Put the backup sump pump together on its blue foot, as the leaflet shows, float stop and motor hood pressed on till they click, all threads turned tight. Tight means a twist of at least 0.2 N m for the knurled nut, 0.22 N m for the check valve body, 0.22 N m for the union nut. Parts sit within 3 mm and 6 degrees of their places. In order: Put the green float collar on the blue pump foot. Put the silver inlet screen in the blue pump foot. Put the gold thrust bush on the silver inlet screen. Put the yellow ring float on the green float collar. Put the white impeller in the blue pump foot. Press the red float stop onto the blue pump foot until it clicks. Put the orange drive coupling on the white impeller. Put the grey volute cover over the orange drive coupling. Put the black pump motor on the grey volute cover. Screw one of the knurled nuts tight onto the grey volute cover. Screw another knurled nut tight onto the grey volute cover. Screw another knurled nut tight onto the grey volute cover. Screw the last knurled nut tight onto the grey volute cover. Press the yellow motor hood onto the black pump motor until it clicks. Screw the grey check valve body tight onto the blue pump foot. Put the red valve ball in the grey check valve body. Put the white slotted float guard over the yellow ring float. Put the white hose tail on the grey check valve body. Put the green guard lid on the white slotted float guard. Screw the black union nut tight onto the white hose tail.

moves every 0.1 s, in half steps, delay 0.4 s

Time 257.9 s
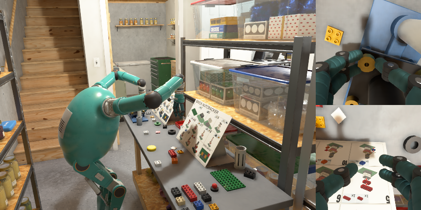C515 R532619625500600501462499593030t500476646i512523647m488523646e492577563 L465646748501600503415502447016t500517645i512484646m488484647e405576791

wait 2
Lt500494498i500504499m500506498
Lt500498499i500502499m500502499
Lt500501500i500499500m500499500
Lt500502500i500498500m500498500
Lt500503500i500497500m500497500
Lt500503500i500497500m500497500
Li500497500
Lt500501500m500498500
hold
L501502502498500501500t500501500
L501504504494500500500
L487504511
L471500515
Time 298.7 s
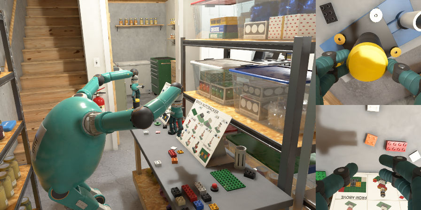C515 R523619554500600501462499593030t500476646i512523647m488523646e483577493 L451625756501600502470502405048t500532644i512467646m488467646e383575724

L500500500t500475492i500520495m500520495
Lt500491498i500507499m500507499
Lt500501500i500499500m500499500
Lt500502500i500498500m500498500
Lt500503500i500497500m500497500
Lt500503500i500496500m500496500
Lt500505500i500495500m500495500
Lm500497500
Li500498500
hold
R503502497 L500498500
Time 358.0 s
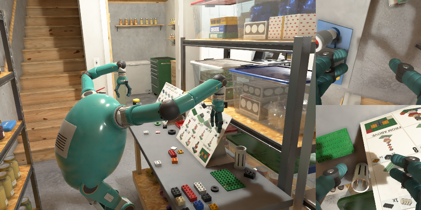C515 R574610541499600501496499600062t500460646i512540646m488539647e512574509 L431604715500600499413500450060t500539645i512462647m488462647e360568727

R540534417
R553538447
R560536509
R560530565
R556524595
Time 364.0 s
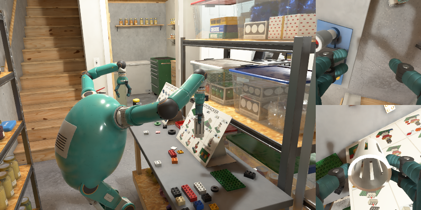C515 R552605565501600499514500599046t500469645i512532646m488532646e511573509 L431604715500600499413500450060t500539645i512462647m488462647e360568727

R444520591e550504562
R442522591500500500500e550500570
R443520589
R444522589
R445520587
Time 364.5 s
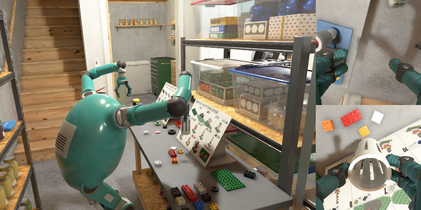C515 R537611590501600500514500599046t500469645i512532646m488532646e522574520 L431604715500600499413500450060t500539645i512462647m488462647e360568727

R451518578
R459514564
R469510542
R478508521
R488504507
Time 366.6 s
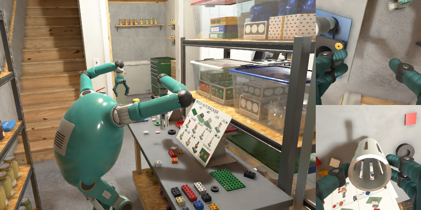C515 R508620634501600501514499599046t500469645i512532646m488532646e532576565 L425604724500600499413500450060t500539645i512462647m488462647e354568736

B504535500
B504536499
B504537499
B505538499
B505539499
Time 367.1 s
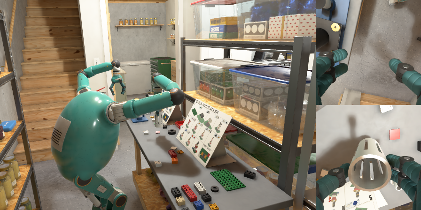C515 R498619647501600501514499599046t500469645i512532646m488532646e522576578 L416604737500600499413500450060t500539645i512462647m488462647e345568749

B504539499
B504538499
B504539499
B504538499
B505538499
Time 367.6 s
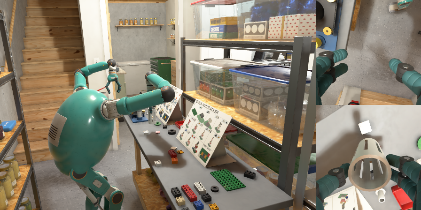C515 R486619663501600501515499599046t500469645i512532646m488532646e510576594 L405604754500600499413500451060t500539645i512462647m488462647e334568767

B505537499
B504535500
B503533500
B503532499
B504530499
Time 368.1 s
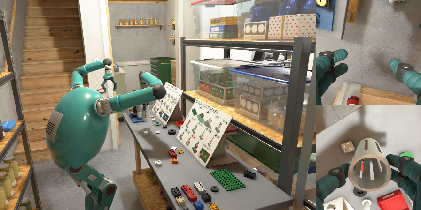C515 R474619680501600501515499599046t500469645i512532646m488532646e498576611 L393604771500600499413500451060t500539645i512462647m488462647e322568784

B504528499
B503525500
B502523500
B502520500
B502517499
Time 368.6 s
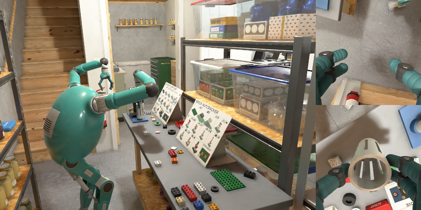C515 R464619695501600501515499599046t500469645i512532646m488532646e488576626 L383604786500600499413500451060t500539645i512462647m488462647e312568799

B502514499
B501511500
B501508500
hold
hold
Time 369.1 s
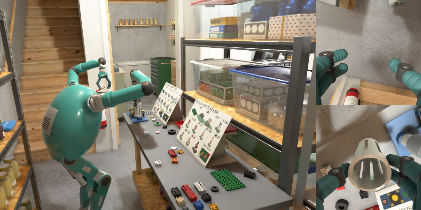C515 R457619705501600501515499599046t500469645i512532646m488532646e481576636 L376604796500600499413500451060t500539645i512462647m488462647e306568809

hold
hold
hold
hold
hold
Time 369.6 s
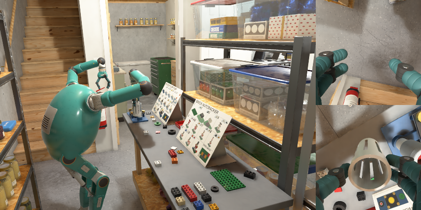C515 R455619708501600501515499599046t500469645i512532646m488532646e479576638 L374604799500600499413500451060t500539645i512462647m488462647e304568812

hold
R500474500
R499444504
R498420516
R497412530e494464548
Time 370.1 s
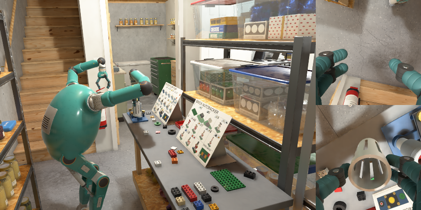C515 R456619708501600501515499599046t500469645i512532646m488532646e479576638 L374604799500600499413500451060t500539645i512462647m488462647e304568812

R493420552e487448561
R490434572e478438571
R486450587e472438579
R486464596e470450587
R487474600e471468592
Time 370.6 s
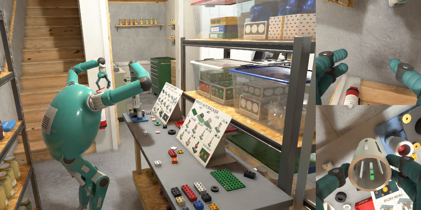C515 R455602712500600501515499599046t500469645i512532646m488532646e478571644 L374604799500600499413500451060t500539645i512462647m488462647e304568812

R487482600
R485490601500498498500
R484498603
R484502603
R485504601
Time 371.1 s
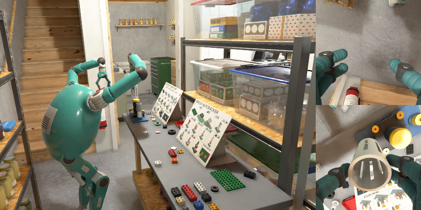C515 R451590737500600500515500599046t500469645i512532646m488532646e470557667 L374604799500600499413500451060t500539645i512462647m488462647e304568812

R485510601502498500500e439504588
R485520599
R486540587
R491564570
R496574542
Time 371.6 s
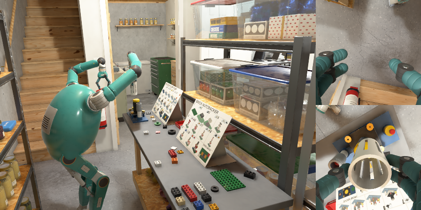C515 R446590765500600499514501599046t500469645i512532646m488532646e458557693 L374604799500600499413500451060t500539645i512462647m488462647e304568812

R498572516
R501554504
R500536500
R500518500
hold
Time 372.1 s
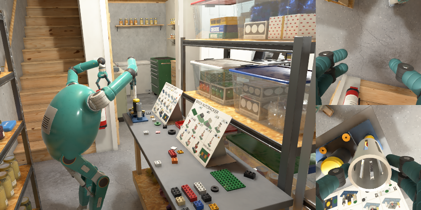C515 R443605783500600499514501599046t500469645i512532646m488532646e446564711 L374604799500600499413500451060t500539645i512462647m488462647e304568812

hold
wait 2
R497504497502500499500
R495510495e509492490
R499520496e510502492
R500528498e511514499
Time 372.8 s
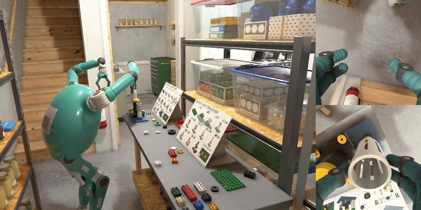C515 R444612783500600500514500599046t500469645i512532646m488532646e449569711 L374604799500600499413500451060t500539645i512462647m488462647e304568812

R500544500e513520499
R500550500
R500554500
R500554500
R500546500
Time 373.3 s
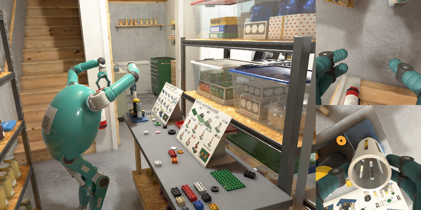C515 R443616782501600501514499599046t500469645i512532646m488532646e452569709 L374604799500600499413500451060t500539645i512462647m488462647e304568812

R500534500
R500522500
R500514498
hold
R502502500
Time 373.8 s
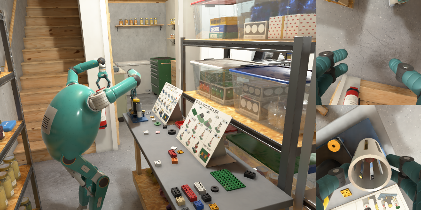C515 R443630783501600501514499599046t500469645i512532646m488532646e455576709 L374604799500600499413500451060t500539645i512462647m488462647e304568812

hold
hold
hold
R498500501
hold
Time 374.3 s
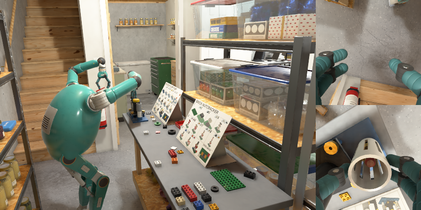C515 R443633782501600501514499599046t500469645i512532646m488532646e456578709 L374604799500600499413500451060t500539645i512462647m488462647e304568812

R500502502
R500506500
R500510500
R500510500
R500510500
R500510500
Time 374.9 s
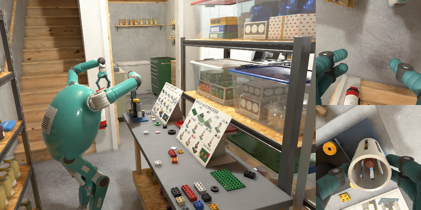C515 R443634783501600501514499599046t500469645i512532646m488532646e456578709 L374604799500600499413500451060t500539645i512462647m488462647e304568812

R500510500
R500508500
R500506500
R500500500
hold
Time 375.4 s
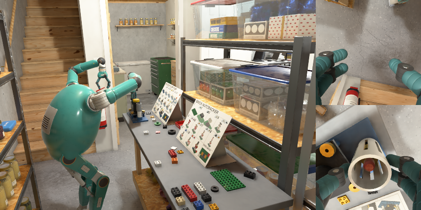C515 R443637783501600501514499599046t500469645i512532646m488532646e456580709 L374604799500600499413500451060t500539645i512462647m488462647e304568812

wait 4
Rt500510498i500492499m500492499
Rt500502500i500499500m500499500
Rt500499500i500501500m500501500
Rt500498500i500502500m500502500
Rt500497500i500503500m500503500
Rt500494500i500505500m500505500
hold
Ri500502500m500502500
Rt500499500
hold
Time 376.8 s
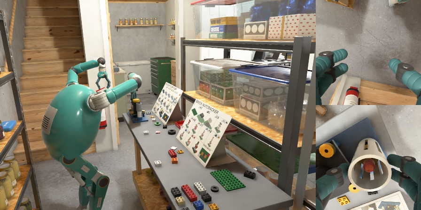C515 R443637783501600501514499599053t500465646i512535647m488535647e456580709 L374604799500600499413500451060t500539645i512462647m488462647e304568812

R500494500
R500480500
R500458500
R500432500500498500500
R506416491
R521414474
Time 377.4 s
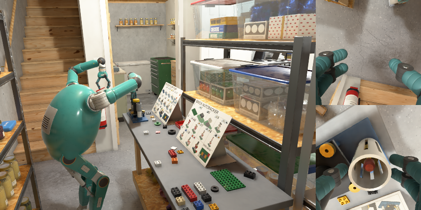C515 R443636783501600501514499599060t500461646i512538647m488538647e456580709 L374604799500600499413500451060t500539645i512462647m488462647e304568812

R537430454500498500500e523460458
R552464435e545476437
R563494421498498500500e556492425
R566510418
R566516418
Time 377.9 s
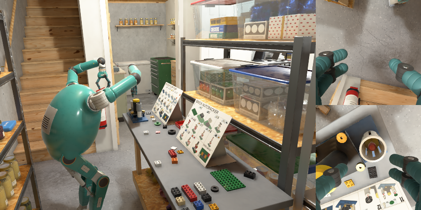C515 R446617779501600501513499599060t500461646i512538647m488538647e455572707 L374604799500600499413500451060t500539645i512462647m488462647e304568812

R566516418500498502500
R564514419
R564516419e529504419
R566516420498498500500
R566516418
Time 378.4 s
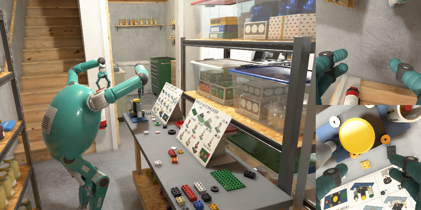C515 R463616758501600501511499599060t500461646i512538647m488538647e470570687 L374604799500600499413500451060t500539645i512462647m488462647e304568812

R564516419
R564516419500498500500
R566518420
R566522420500498502500e501510430
R563526421e498508435
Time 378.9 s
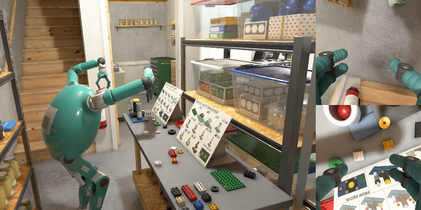C515 R481620736501600501510499600060t500461646i512538647m488538647e478573664 L374604799500600499413500451060t500539645i512462647m488462647e304568812

R563526421500498500500e495510437
R563528421e494512443
R563528421e492510449
R565528422498498500500
R565528422
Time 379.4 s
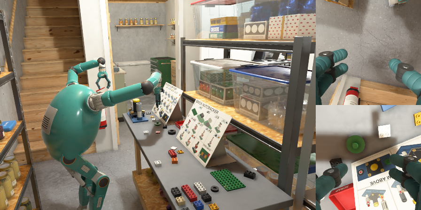C515 R499626714500600501508499600060t500461646i512538647m488538647e480576644 L374604799500600499413500451060t500539645i512462647m488462647e304568812

R563530421
R563528421500498498500
R563528421
R564528419
R562528425
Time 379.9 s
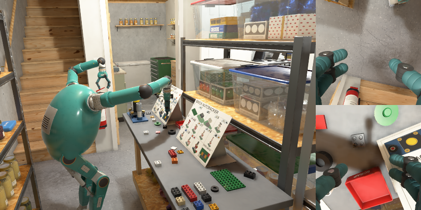C515 R517634692500600500506500600060t500461646i512538647m488538647e478580630 L374604799500600499413500451060t500539645i512462647m488462647e304568812

R554524435e499506496
R542520447e500502500
R530514464
R518510478
R508506492
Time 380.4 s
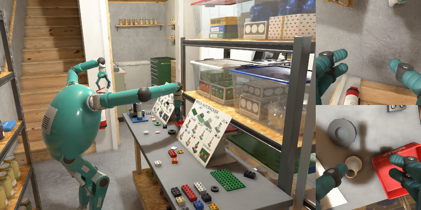C515 R534642671500600500505500600060t500461646i512538647m488538647e477583623 L374604799500600499413500451060t500539645i512462647m488462647e304568812

R502502499
hold
hold
R499506496t500507500i500493500m500493500
R500516492t500512500i500488500m500488500
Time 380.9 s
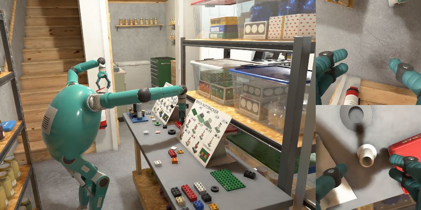C515 R540645663500600500505500600060t500461646i512538647m488538647e477584624 L374604799500600499413500451060t500539645i512462647m488462647e304569812

R500526494t500512500i500488500m500488500
R499532498t500502500i500498500m500498500
R500532500t500508498i500494499m500494499
R500526500t500502500i500499500m500499500
R500518500t500508498i500494499m500493499
R500512500t500501500i500498500m500497500
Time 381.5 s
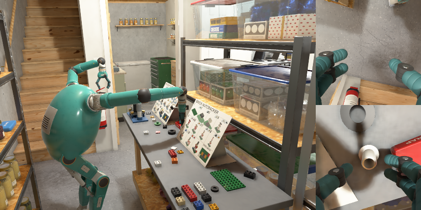C515 R540648662500600500505500600041t500471646i512529647m488529647e477585623 L374604799500600499413500451060t500539645i512462647m488462647e304569812

Rt500504499i500496499m500496499
R500502500t500498501i500500501m500500501
hold
Rm500501501
Rt500503501i500496500m500496500
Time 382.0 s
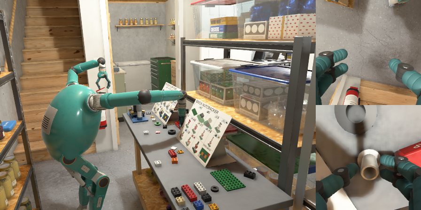C515 R540654662500600500505500600029t500477644i512524646m488523646e477587623 L374604799500600499413500451060t500539645i512462647m488462647e304569812

Ri500494500m500494500
Rt500505500
Rt500506500i500495500m500494500
Rt500506500i500494500m500494500
Rt500505500i500494500m500494500
Rt500502499i500498499m500497499
Rt500507497i500496498m500495498
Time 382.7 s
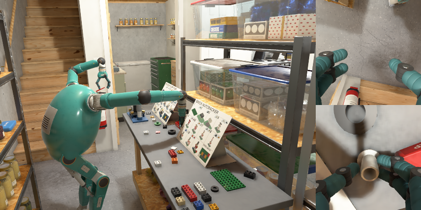C515 R540654662500600500505500600023t500479646i512519647m488519647e477587623 L374604799500600499413500451060t500539645i512462647m488462647e304569812

Rt500511495i500493496m500492496
Rt500512495i500492497m500491496
R500498500t500512495i500491497
R498484501
R492470508t500511496m500491497
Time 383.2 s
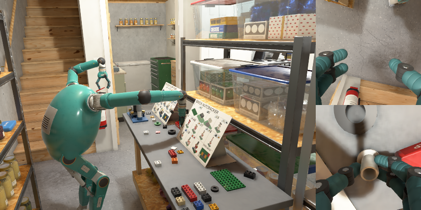C515 R540654662500600500505500600017t500482646i512516647m488516647e477587623 L374604799500600499413500451060t500539645i512462647m488462647e304569812

R471458524500498500500
R452452542
R437454554
R427458562
R424462563e494480499
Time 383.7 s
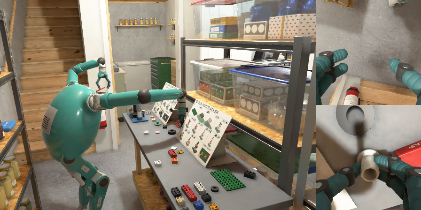C515 R538650664500600500505500600015t500483645i512516646m488516647e477586622 L374604799500600499413500451060t500539645i512462647m488462647e304569812

R424462565e498478508
R424464565
R424464565
R424462565
R424462565
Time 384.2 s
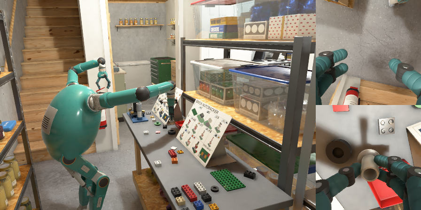C515 R520638679501600500504500600015t500483645i512516646m488516647e474581620 L374604799500600499413499451060t500539645i512462647m488462647e304569812

R424464565500500502500
R426462566
R426462564
R424462563e507476555
R424464565500500502500
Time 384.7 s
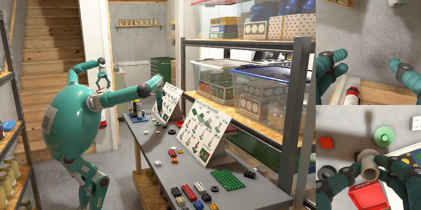C515 R499628697501600500505500600015t500483645i512516646m488516647e476578625 L374604799500600499413500451060t500539645i512462647m488462647e304569812

R424464565
R426464566
R428464564
R434472558
R445486548e491480553
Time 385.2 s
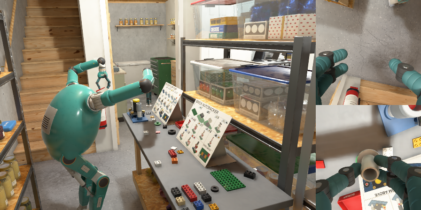C515 R478618715501600500505500600015t500483645i512516646m488516647e478573640 L374604799500600499413500451060t500539645i512462647m488462647e304568812

R464504530e494490533
R482518514
hold
R500504500
hold
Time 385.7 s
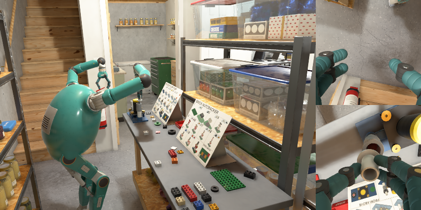C515 R460611730500600500504500600015t500483645i512516646m488516647e477568658 L374604799500600499413500451060t500539645i512462647m488462647e304568812

hold
R500504500
R501508502504500499500
R501510502
R500510500502500499500
R500510500
